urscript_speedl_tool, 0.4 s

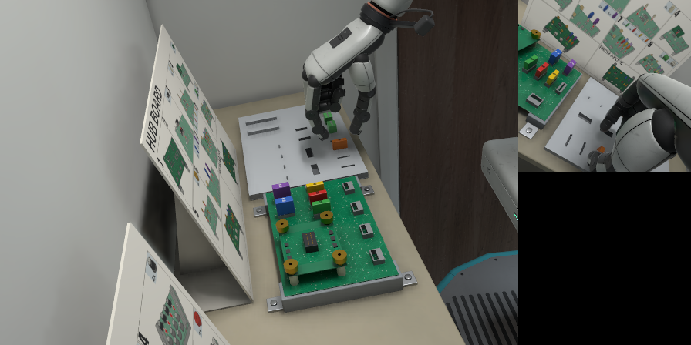R 67 500 830, -3 100 -2, -99 -3 -10, 21, tips 21 37 176, 22 97 178, 9 61 105, -14 57 93, -30 55 84. Camera 561, -10 57 82, 99 17 0

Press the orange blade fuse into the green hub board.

speedl(in_tool([-0.049, -0.024, 0.030, 0.00, 0.00, 0.00]), a=5)
rq_move(216)
set_thumb([0.000, 0.000, 0.000])
set_index([0.000, 0.000, 0.000])
set_middle([0.000, 0.000, 0.000])
set_ring([0.000, 0.000, 0.000])
set_little([0.000, 0.000, 0.000])
